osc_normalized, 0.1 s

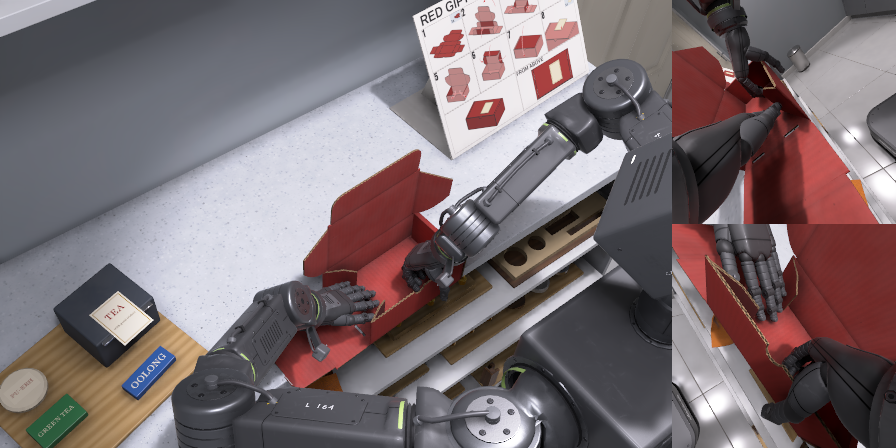R 419 -40 869, -26 -8 -96, 91 31 -27, 41, tips 13 8 105, 18 59 104, 4 64 103, -11 65 102, -23 67 92. L 450 131 849, 0 -2 -100, -11 99 -2, 24, tips 46 -87 62, 23 -120 83, 3 -129 85, -15 -121 82, -34 -104 71. Base. Camera -92 536 2021, 49 -36 -79, -59 -81 1

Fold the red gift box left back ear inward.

[0.000, 0.000, 0.000, 0.000, 0.000, 0.000, -0.23, 0.000, 0.000, 0.000, 0.000, 0.000, 0.000, 0.000, 0.000, 0.000, 0.000, 0.000, 0.000, 0.000, 0.000, 0.000, 0.000, 0.000, 0.000, 0.000, 0.000, 0.000, 0.43, 0.000, 0.000, 0.000, 0.000, 0.000, 0.000, 0.000, 0.000, 0.000, 0.000, 0.000, 0.000, 0.000, 0.000, 0.000, 0.000, 0.000, 0.000]
